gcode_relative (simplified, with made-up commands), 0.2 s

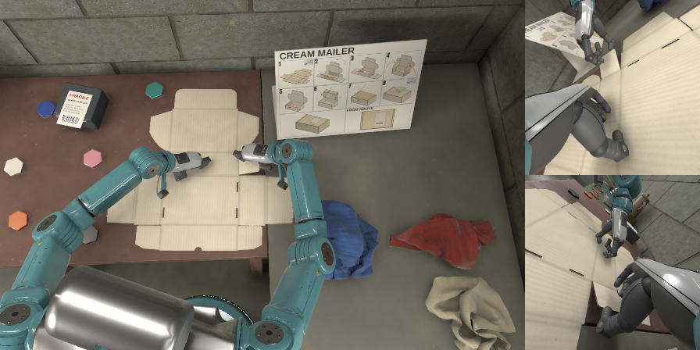R 586 -161 33, 4 10 -99, 30 95 10, 28, tips 15 17 107, 16 75 108, 6 44 74. L 558 19 -2, 1 0 -100, -56 83 -1, 25, tips 16 -18 106, 16 -74 107, 6 -43 74. Base. Camera 96 -231 1384, 32 3 -95, 7 -100 0

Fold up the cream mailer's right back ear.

T1 G91 G1 X1.3 Y9.9 Z11.6 A0.1 B-0.2 C-3.6 S22.5
T2 G91 G1 X0.0 Y0.0 Z0.0 A0.0 B0.0 C0.0 S29.9
T2 M100 (index) 0.0 -1.1 0.3
